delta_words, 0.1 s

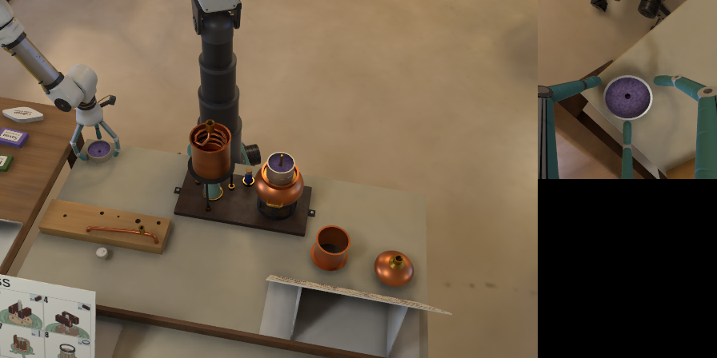R -472 1341 1143, 0 100 0, 21 0 -98, 95, tips 0 -54 200, 47 27 200, -47 27 199. Base. Camera 1365, 4 79 61, 100 -6 0

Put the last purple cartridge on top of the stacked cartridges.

R right 0 tipaway 0 close 1t500501500i499500500m501500500 B500500500
